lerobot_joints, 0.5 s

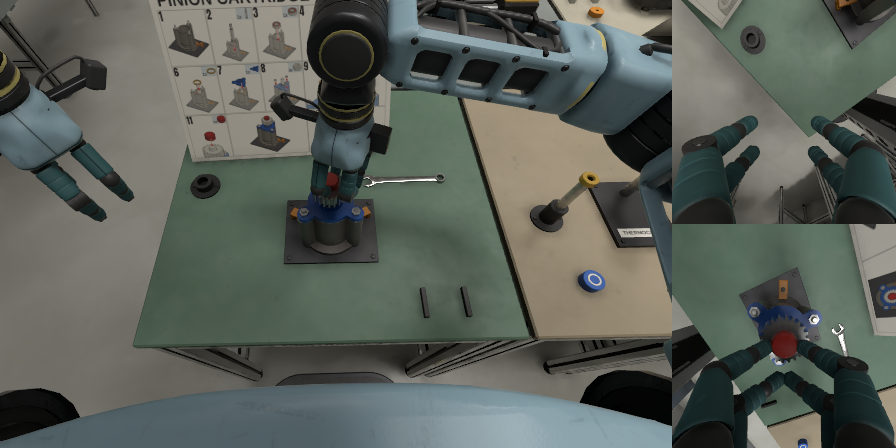R joints 88 23 -82 107 89 -97 106, 405 -19 163, 3 0 -100, 92 -39 2, 23, tips 18 -19 130, 19 20 131, -19 6 127, -19 -6 127. L joints 88 78 -71 126 -80 104 -82, 369 292 215, 0 0 -100, -67 -74 0, 54, tips 19 35 131, 19 -35 131, -19 -35 131, -19 35 131. Torso joints 661. Base. Camera 120 0 544, 49 -1 -87, -3 -100 0
{"right_j1.pos": 88.3, "right_j2.pos": 23.0, "right_j3.pos": -82.1, "right_j4.pos": 106.7, "right_j5.pos": 88.8, "right_j6.pos": -96.8, "right_j7.pos": 106.1, "right_grip.pos": 21, "right_thumb_x.pos": 18.4, "right_thumb_y.pos": -19.1, "right_thumb_z.pos": 130.4, "right_index_x.pos": 18.6, "right_index_y.pos": 20.1, "right_index_z.pos": 131.4, "right_middle_x.pos": -18.6, "right_middle_y.pos": 6.3, "right_middle_z.pos": 127.1, "right_ring_x.pos": -18.6, "right_ring_y.pos": -6.4, "right_ring_z.pos": 127.0, "left_j1.pos": 88.4, "left_j2.pos": 77.7, "left_j3.pos": -70.6, "left_j4.pos": 126.5, "left_j5.pos": -79.7, "left_j6.pos": 104.1, "left_j7.pos": -82.3, "left_grip.pos": 49, "left_thumb_x.pos": 19.1, "left_thumb_y.pos": 35.5, "left_thumb_z.pos": 130.6, "left_index_x.pos": 18.6, "left_index_y.pos": -35.0, "left_index_z.pos": 131.0, "left_middle_x.pos": -18.6, "left_middle_y.pos": -35.4, "left_middle_z.pos": 130.7, "left_ring_x.pos": -18.6, "left_ring_y.pos": 35.4, "left_ring_z.pos": 130.7, "t1.pos": 661.0, "forward.pos": 0.0, "left.pos": 0.0, "turn_left.pos": 0.0}

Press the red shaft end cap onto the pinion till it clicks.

{"right_j1.pos": 88.3, "right_j2.pos": 23.1, "right_j3.pos": -82.0, "right_j4.pos": 106.7, "right_j5.pos": 88.8, "right_j6.pos": -96.8, "right_j7.pos": 106.1, "right_grip.pos": 36, "right_thumb_x.pos": 18.4, "right_thumb_y.pos": -27.3, "right_thumb_z.pos": 130.4, "right_index_x.pos": 18.6, "right_index_y.pos": 27.7, "right_index_z.pos": 130.4, "right_middle_x.pos": -18.6, "right_middle_y.pos": 24.6, "right_middle_z.pos": 130.4, "right_ring_x.pos": -18.6, "right_ring_y.pos": -24.6, "right_ring_z.pos": 130.3, "left_j1.pos": 88.3, "left_j2.pos": 77.7, "left_j3.pos": -70.7, "left_j4.pos": 126.5, "left_j5.pos": -79.8, "left_j6.pos": 104.0, "left_j7.pos": -82.3, "left_grip.pos": 49, "left_thumb_x.pos": 19.1, "left_thumb_y.pos": 35.8, "left_thumb_z.pos": 130.6, "left_index_x.pos": 18.6, "left_index_y.pos": -36.0, "left_index_z.pos": 131.0, "left_middle_x.pos": -18.6, "left_middle_y.pos": -35.8, "left_middle_z.pos": 130.8, "left_ring_x.pos": -18.6, "left_ring_y.pos": 35.6, "left_ring_z.pos": 130.7, "t1.pos": 661.1, "forward.pos": 0.0, "left.pos": 0.0, "turn_left.pos": 0.0}
